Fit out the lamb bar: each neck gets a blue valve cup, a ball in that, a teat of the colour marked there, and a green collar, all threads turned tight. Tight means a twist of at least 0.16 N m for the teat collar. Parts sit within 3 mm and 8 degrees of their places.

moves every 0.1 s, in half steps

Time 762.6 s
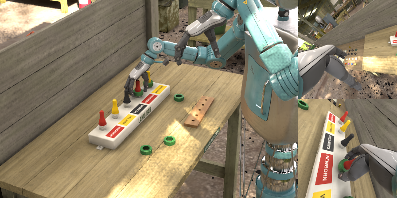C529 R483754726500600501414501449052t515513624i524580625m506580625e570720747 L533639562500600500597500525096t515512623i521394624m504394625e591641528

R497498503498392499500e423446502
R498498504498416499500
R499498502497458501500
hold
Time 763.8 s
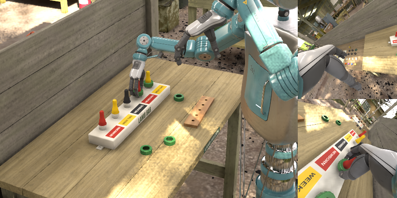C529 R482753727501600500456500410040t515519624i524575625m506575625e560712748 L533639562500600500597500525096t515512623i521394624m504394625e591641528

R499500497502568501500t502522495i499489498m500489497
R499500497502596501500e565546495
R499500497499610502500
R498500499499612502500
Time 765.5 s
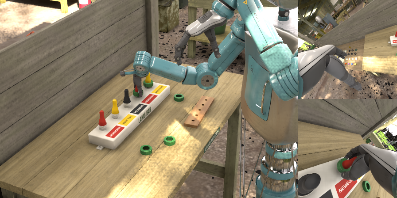C529 R483754727501600500491500600037t507521623i525573625m506573625e556725705 L533639562500600500597500525096t515512623i521394624m504394625e591641528

R496498498499496502500t504505500i499497500m500498500
R496496500499492502500t499499500i501500500m500501500
R494496499500488500500t500499500i500501500m500501500
R496498498500484500500t500499500i500502500m500502500e506506516
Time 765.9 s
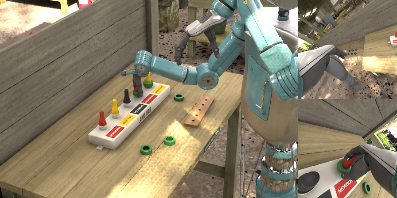C529 R483753727500600500487500599040t506519624i525574625m506574625e556726705 L533639562500600500597500525096t515512623i521394624m504394625e591641528

R498500499500464500500t501498500i500503500m500502500
R500498500500446500500t502494500i500505500m500506500
R500486500500460500500t505487500i499511500m500511500
R500470500t506486500i499512500m501512500
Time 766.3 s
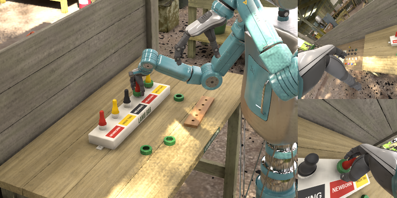C529 R482752727500600501459499591053t509513624i525581625m506581625e561729711 L533639562500600500597500525096t515512623i521394624m504394625e591641528

R498442499498500499500t506491501i499508500
R504422500500508500500
R534430508500514500500
R563454516500518500500t501501500e514510487
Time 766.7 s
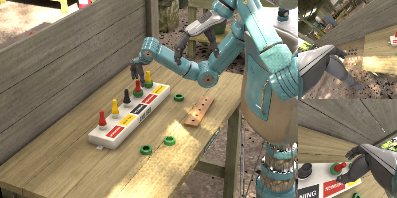C529 R485738727500600500463500593070t514504625i524588625m507589625e557727711 L533639562500600500597500525096t515512623i521394624m504394625e591641528

R587488524500520500500e545528467
R602516526501520498500e568538462
R607532528501520498500e580538471
R607536528501520498500e585534480
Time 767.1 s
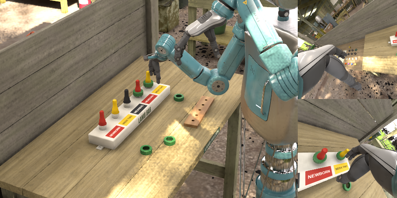C529 R505739732499600500476500597069t515505624i524588625m507589625e570734705 L533639562500600500597500525096t515512623i521394624m504394625e591641528

R604544527501522498500e590528488
R597552526501522498500e594524503
R578566522501518498500e591516517
R553574514501514498500e578510522
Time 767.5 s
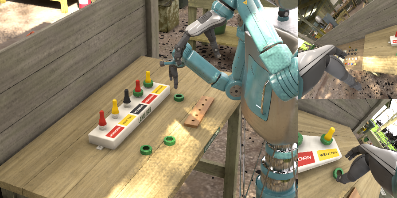C529 R525750737500600500491500600069t515505624i524588625m507589625e590739705 L533639562500600500597500525096t515512623i521394624m504394625e591641528

R527562507e551504518
R510542502500504500500e528500516
R503520499e511500511
R500506500e502500505
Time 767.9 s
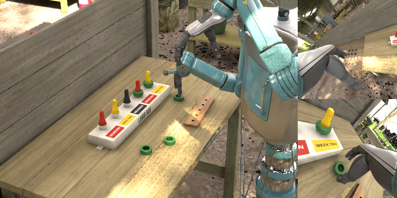C529 R529760738500600501495499600069t515505624i524588625m507589625e598739708 L533639562500600500597500525096t515512623i521394624m504394625e591641528

hold
R500500500
R500502500t500502500i500497500m500497500
R500510500t500508500i500492500m500492500
R500522500t500512500i500488500m500488500
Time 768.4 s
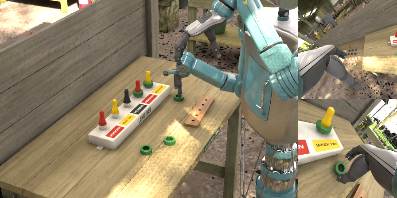C529 R529761738500600500495500600063t515507624i524585625m507586625e598739708 L533639562500600500597500525096t515512623i521394624m504394625e591641528

R500532500t500511500i500488500m500488500
R500534500t500510500i500495500m500495500
R500526500t500503500i500495500m500495500
R500514500t500498500i500499500m500499500
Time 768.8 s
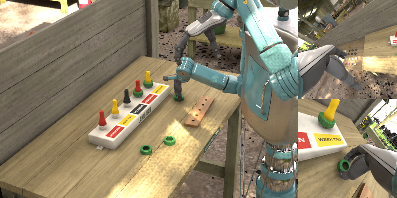C529 R529767738500600500495500600042t515518625i524575626m507576626e600739707 L533639562500600500597500525096t515512623i521394624m504394625e591641528

R500506500t501502499i499497499m500496499
Rt501509498i499495499m500495498
Rt501513498i499494499m500494498
R500500500
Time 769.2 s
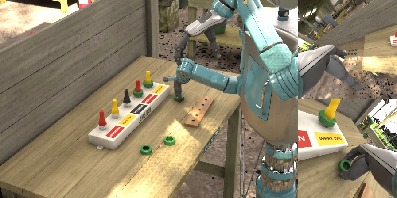C529 R529768738500600500495500600040t515518624i524573625m507574625e601739707 L533639562500600500597500525096t515512623i521394624m504394625e591641528

Rt500513498i500493499m499493499
hold
hold
hold
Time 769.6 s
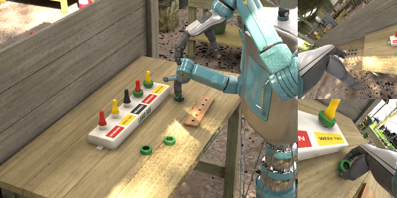C529 R529768738500600500495500600039t515518624i524572625m506573625e601739707 L533639562500600500597500525096t515512623i521394624m504394625e591641528

R500488500
R498470499500498500500
R493448497500490500500
R484430491500478500500e473498523
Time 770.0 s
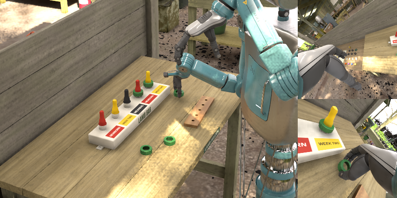C529 R528760738500600500490500599039t515518624i524572625m506573625e599739708 L533639562500600500597500525096t515512623i521394624m504394625e591641528

R471426481500470500500e464496528
R460434476498464499500
R450448470498462499500
R441458464500462500500
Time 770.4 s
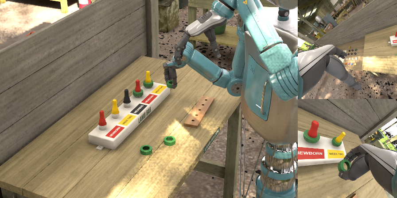C529 R520747733500600500467500594039t515518624i524572625m506573625e590738713 L533639562500600500597500525096t515512623i521394624m504394625e591641528

R436466462500462500500
R434470461500462500500
R432474460500462500500
R432474460500462500500
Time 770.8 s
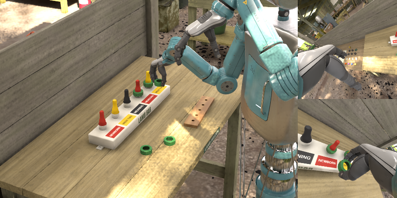C529 R504740724501600501439500579039t515518624i524572625m506573625e578736713 L533639562500600500597500525096t515512623i521394624m504394625e591641528

R432474460499462502500
R434474461499462502500
R434474461499462502500e447478506
R432474460500462500500e447474506
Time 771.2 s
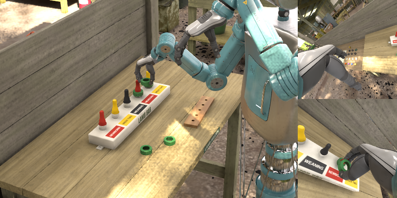C529 R490735715500600501419500559039t515518624i524572625m506573625e567731714 L533639562500600500597500525096t515512623i521394624m504394625e591641528

R432474460500460500500
R433476458497462501500
R433486458497468501500
R434496461499476502500
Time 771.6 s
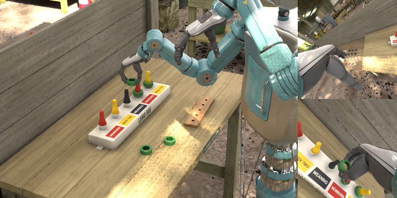C529 R475731706501600500407500536039t515518624i524572625m506573625e556725713 L533639562500600500597500525096t515512623i521394624m504394625e591641528

R456512475499486502500
R483522488499492502500
R498518499500480500500
R502508501500460500500
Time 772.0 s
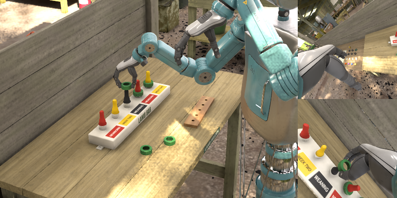C529 R471734704501600500403500522039t515518624i524572625m506573625e554724713 L533639562500600500597500525096t515512623i521394624m504394625e591641528

R499502502500432500500
R500500500500410500500
R502500501498402499500
R502500501498398499500
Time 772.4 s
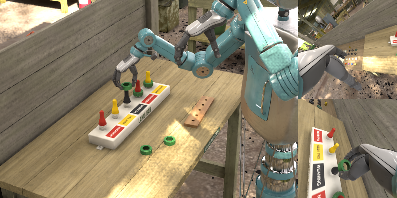C529 R471734704501600501409501459039t515518624i524572625m506573625e554721724 L533639562500600500597500525096t515512623i521394624m504394625e591641528

R499498502498398499500
R499498502498398499500
R500500500498398499500
R500500500497406501500
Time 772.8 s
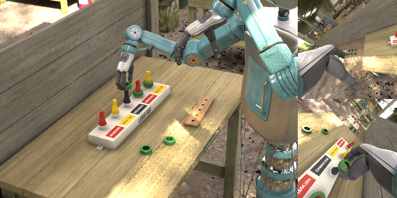C529 R471734704501600501454501411039t515518624i524572625m506573625e545710730 L533639562500600500597500525096t515512623i521394624m504394625e591641528

R500498500499440502500
hold
hold
hold
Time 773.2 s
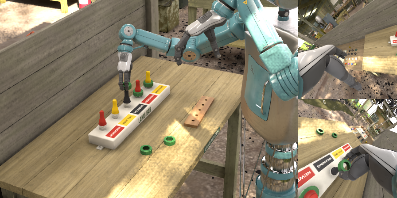C529 R471734704500600500479500402039t515518624i524572625m506573625e540704730 L533639562500600500597500525096t515512623i521394624m504394625e591641528

R499512497
R500528496
R501548498
R500562500
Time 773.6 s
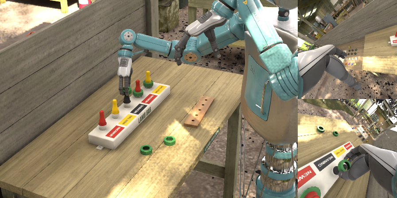C529 R471739704500600500479500402039t515518624i524572625m506573625e541706729 L533639562500600500597500525096t515512623i521394624m504394625e591641528

R500564500
R500554500
R500538500
R500522500
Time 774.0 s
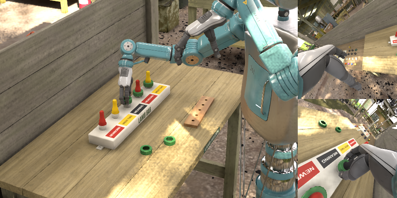C529 R471751704500600500479500402040t515518624i524572625m506573625e542708728 L533639562500600500597500525096t515512623i521394624m504394625e591641528

hold
hold
hold
Rt499513498i498494499m501494498
hold
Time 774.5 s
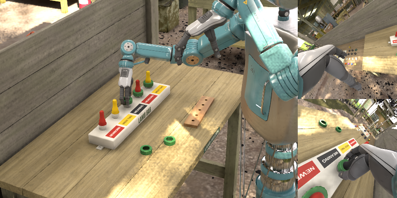C529 R471752704500600500479500402040t515518624i524572625m506573625e543708728 L533639562500600500597500525096t515512623i521394624m504394625e591641528

R499502502500504500500
R498502504500514500500
R498502504501550498500e536542502
R497502503501586498500
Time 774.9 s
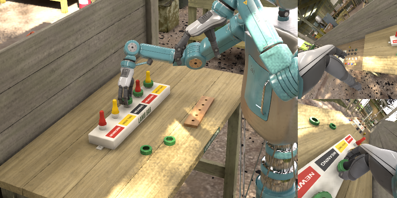C529 R471752704501600500455501410040t514518624i524572625m507573625e546712728 L533639562500600500597500525096t515512623i521394624m504394625e591641528

R498502504500606500500
R499502502499610502500e565560475
R499502502500610500500
R499502502500610500500
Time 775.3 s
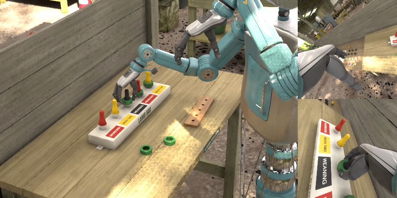C529 R471752704501600500405501469040t514518624i524572625m507573625e559725724 L533639562500600500597500525096t515512623i521394624m504394625e591641528

R501502503502610501500
R501502503502610501500e505512443
R501502503500610500500e482494471
R501502503500610500500e464480478
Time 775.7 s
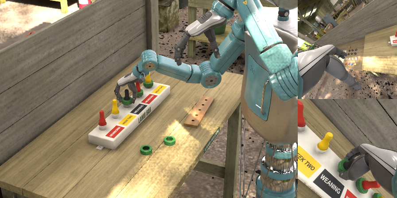C529 R471752704500600499411500547040t513518624i524572625m507574625e560728713 L533639562500600500597500525096t515512623i521394624m504394625e591641528

R501502503500610500500t502512498e453472458
R502500501500608500500
R502500501501608498500
R502500501501606498500
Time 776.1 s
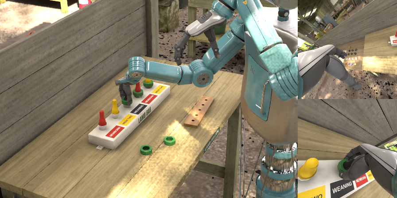C529 R471752704500600499472501596040t514518624i524572625m507574625e549720701 L533639562500600500597500525096t515512623i521394624m504394625e590641528

R503500499502598501500
R502500501500592500500
R501500498500568500500
R502500496500532500500
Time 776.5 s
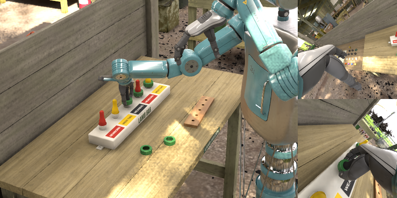C529 R471752704500600500526500596040t515518624i524572625m507573625e536703691 L533639562500600500597500525096t515512623i521394624m504394625e591641528

hold
R501500498
hold
R501500498498496499500t500506499i499496499m500497499
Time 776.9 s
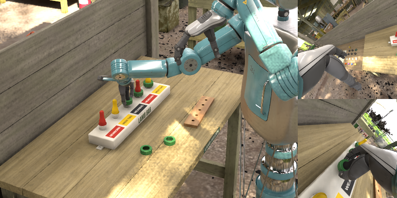C529 R471752704500600501530500595040t515518624i524572625m507574625e536702691 L533639562500600500597500525096t515512623i521394624m504394625e591641528

R501500498498492499500t500499500i500499500m500499500
R501500498500484500500i500501500m500501500
R501500498500476500500t499498500i500501500m500502500
R498500499498454499500t499498500i500502500m500502500
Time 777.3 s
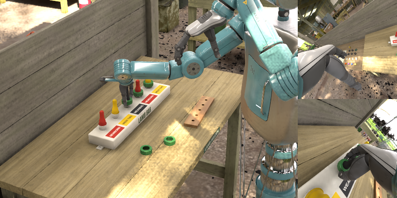C529 R471752704500600500516500599044t515516624i524575626m507576625e538706691 L533639562500600500597500525096t515512623i521394624m504394625e591641528

R497500501498422499500t499497500i500502500m500503500e553576540
R499502502500400500500t500497500i500506500m500504500
R503502499500390500500
R500500500500388500500t500499500i500503500e557552590
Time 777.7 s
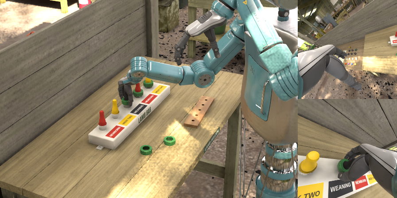C529 R471752704500600500445500583052t515513624i524580626m507580625e551722702 L533639562500600500597500525096t515512623i521394624m504394625e591641528

R500498500500388500500
R500500500498388499500e539514603
R499500502498388499500
R499498502498388499500
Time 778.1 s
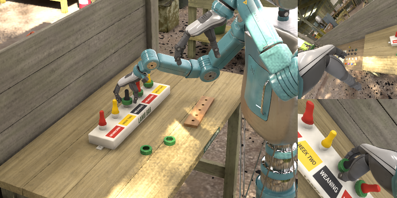C529 R471752704501600501403501525052t515513624i524580626m507580625e559725723 L533639562500600500597500525096t515512623i521394624m504394625e591641528

R497498501497388501500
R497498503497390501500
R497498503498390499500
R497498503496388498500
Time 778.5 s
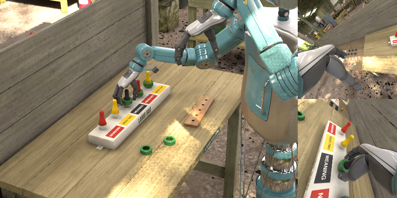C529 R471752704500600502422501437052t515513624i524580626m507580625e557718738 L533639562500600500597500525096t515512623i521394624m504394625e591641528

R497498503496388498500
R497496503498394499500
R497496503498406499500
R498498499500414500500
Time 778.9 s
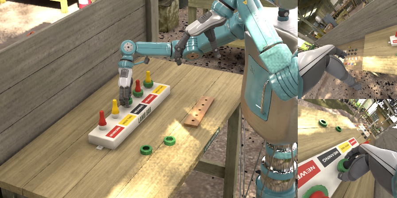C529 R471752704501600500486500401052t515513624i524580626m507580625e542705734 L533639562500600500597500525096t515512623i521394624m504394625e591641528

R500498500499440502500
R500498500
hold
hold
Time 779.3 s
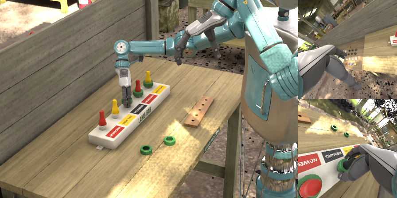C529 R471752704500600500505500400052t515513624i524580626m507580625e536698728 L533639562500600500597500525096t515512623i521394624m504394625e591641528

Rt500502500i500499500m500499500
R500500500500506500500t500506500i500495500m500495500
R500500500500508500500
R500500500500508500500t500505500i500495500m500495500
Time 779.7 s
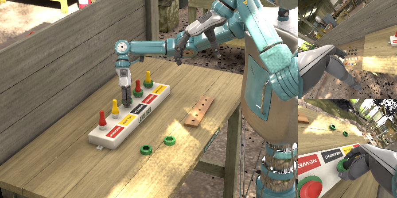C529 R471752704500600500501500400044t515517624i524576626m507576625e537699729 L533639562500600500597500525096t515512623i521394624m504394625e591641528

R500500500500516500500t500499500i500499500m499500500
R500500500500528500500t500505500i500498500m499499500
R499502502500560500500t501510499i499496499m500496499
R502502501500590500500t501513498i499494499m500495499
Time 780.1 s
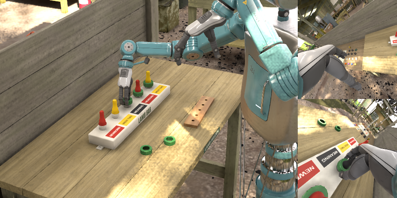C529 R471752704500600501468501405041t514519624i524575625m506574625e543705735 L533639562500600500597500525096t515512623i521394624m504394625e591641528

R503500499500606500500t502512498e578564537
R501500498500610500500t502513498i499492499m500493499
R501500498499612502500t503513498
R501500498499614502500e539548471
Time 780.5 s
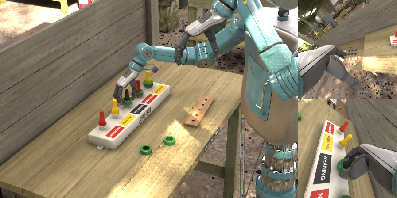C529 R471752704500600501409501458040t513519624i524574625m506574625e557717739 L533639562500600500597500525096t515512623i521394624m504394625e591641528

R501502498499614502500m500494498
R499502497500614500500
R499500497500614500500
R499500497500614500500
